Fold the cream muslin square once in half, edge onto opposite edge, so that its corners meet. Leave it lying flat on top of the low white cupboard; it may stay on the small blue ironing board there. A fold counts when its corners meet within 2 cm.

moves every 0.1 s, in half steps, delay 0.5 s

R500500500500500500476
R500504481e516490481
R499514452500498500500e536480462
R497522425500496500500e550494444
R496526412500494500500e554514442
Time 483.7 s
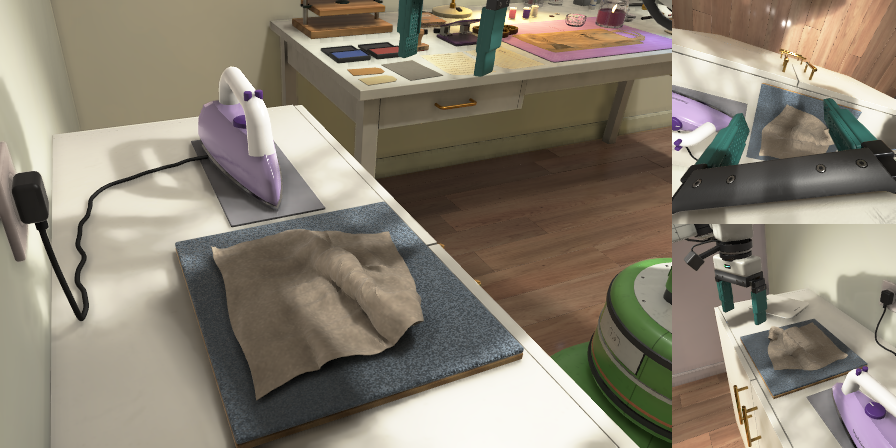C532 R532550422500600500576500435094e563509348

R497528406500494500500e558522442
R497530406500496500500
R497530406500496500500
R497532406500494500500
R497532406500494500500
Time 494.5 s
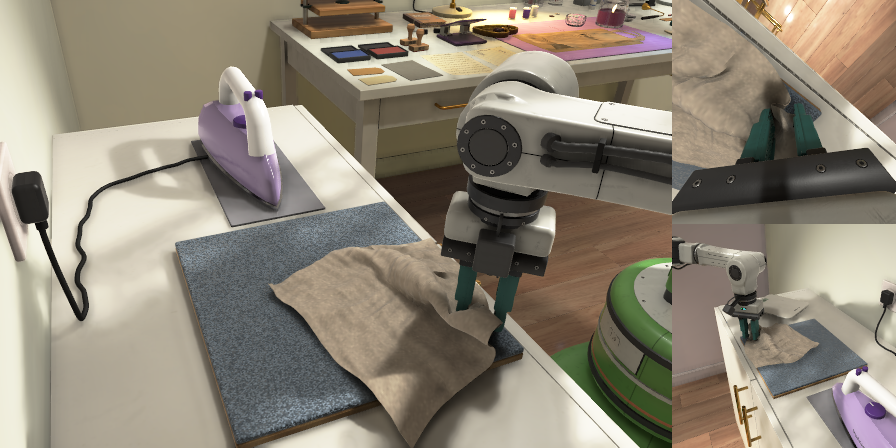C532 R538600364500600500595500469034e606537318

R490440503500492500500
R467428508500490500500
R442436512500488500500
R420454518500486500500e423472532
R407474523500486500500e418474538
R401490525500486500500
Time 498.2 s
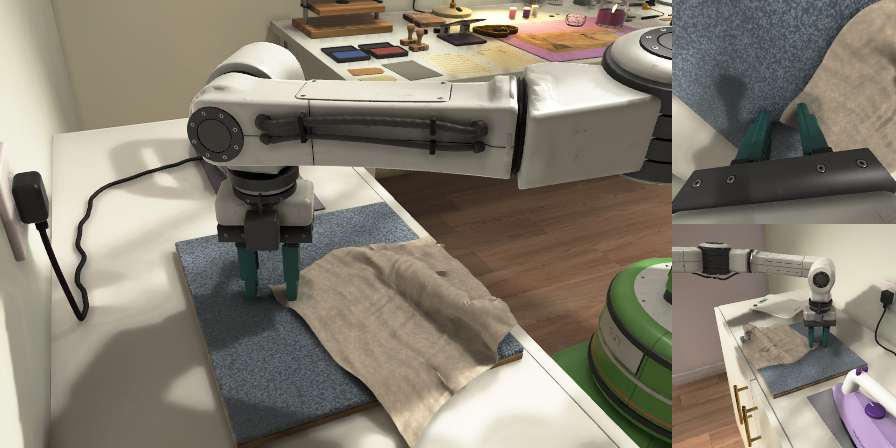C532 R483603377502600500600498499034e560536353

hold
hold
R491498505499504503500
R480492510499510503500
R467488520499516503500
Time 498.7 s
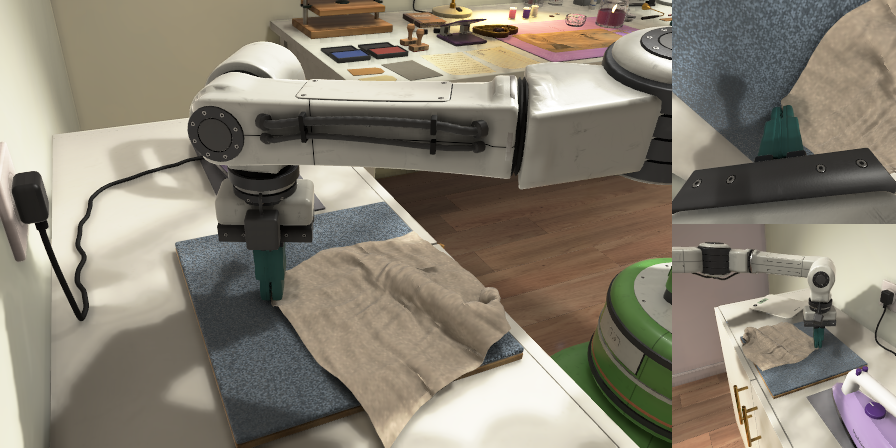C532 R483603377502600500600498499001e560536353

R460486526501520502500e469482546
R456490531500524500500
R455494534500524500500
R457500537500524500500
R458500539499522503500
R462500541499522503500
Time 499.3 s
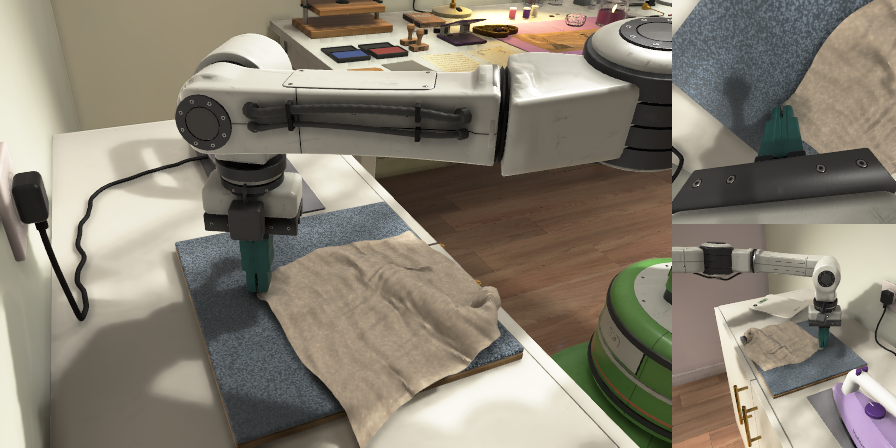C532 R477601381500600500599500489001e556534359

R466500541498522501500
R472502535500518500500
R481502527500514500500
R492502514
hold
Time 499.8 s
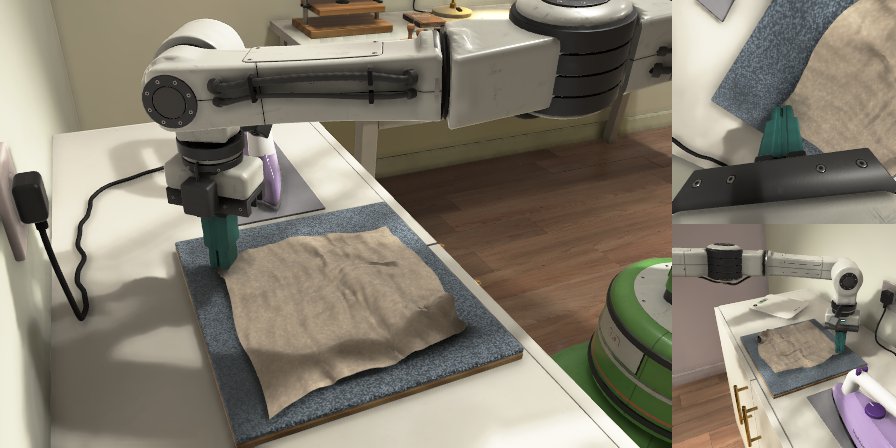C532 R465601390500600500595500468001e547533379

hold
R500500500
hold
R500500500500500500519
hold
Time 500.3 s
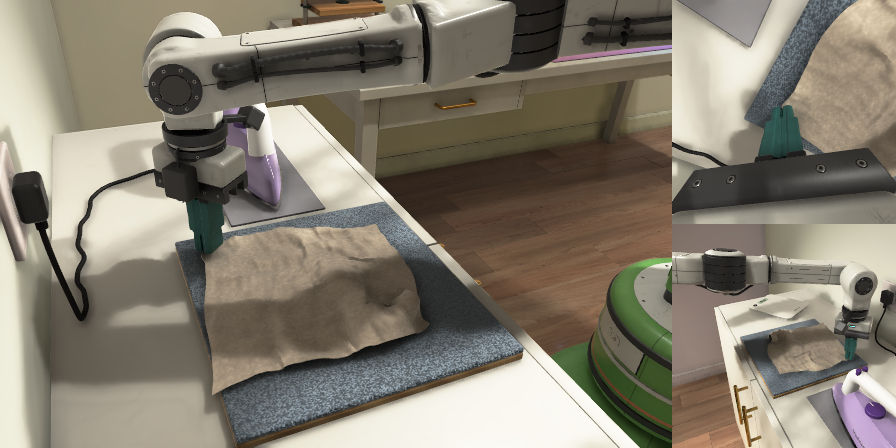C532 R461601396500600500591500459001e543531400

hold
hold
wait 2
R500490500500496500500e502500480
R502476499500490500500e500496458
R507460496500482500535
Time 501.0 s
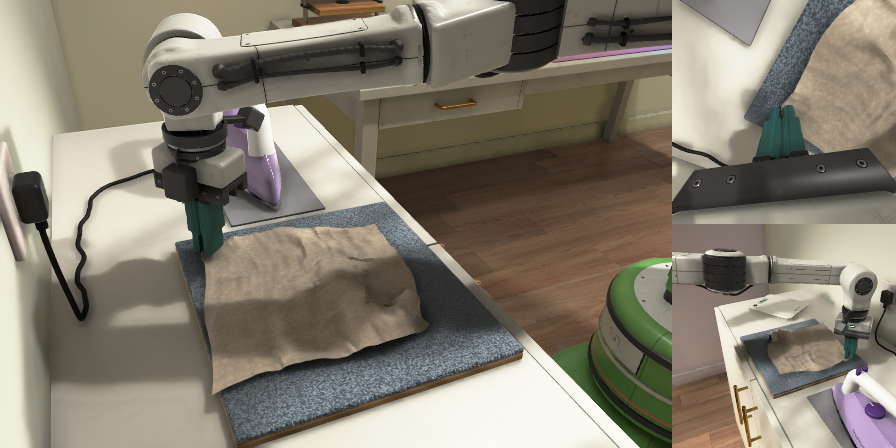C532 R461601396500600500591500459013e543531400

R516450492500474500500
R527446484500468500500
R544454476500466500500e530486391
R557462471502464499500
R566474465502464499500
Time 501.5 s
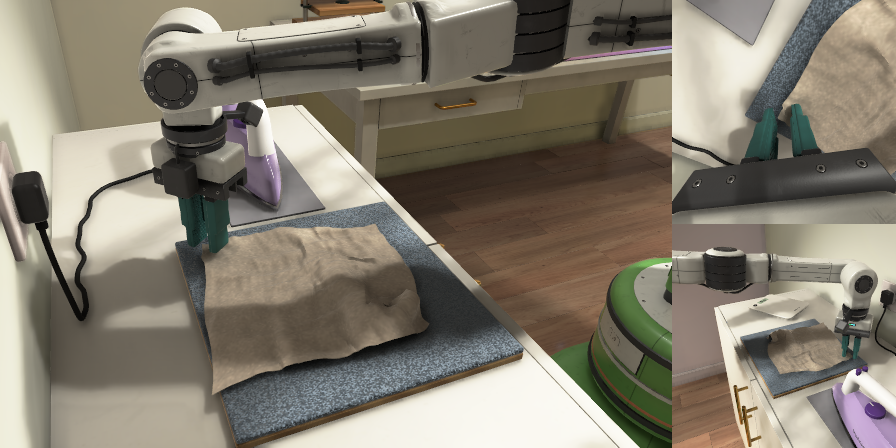C532 R461598396500600500593500463020e544530391

R570482465502462499500
R573488463502462499500
R572492461500462500500
R571496462500462500500e551504430
R572498464501462497500e554498435
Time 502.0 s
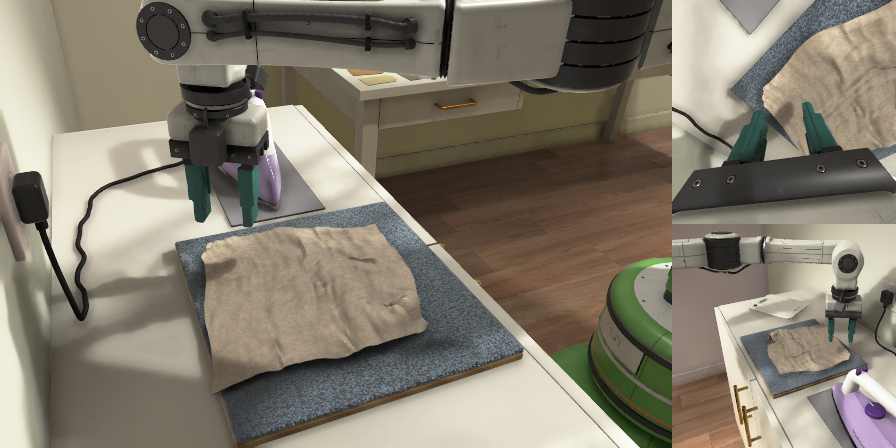C532 R472587390500600500600500493054e552526364

R570502465501462497500
R566506465502466499500
R555512472502474499500
R539514479500482500500
R520510490
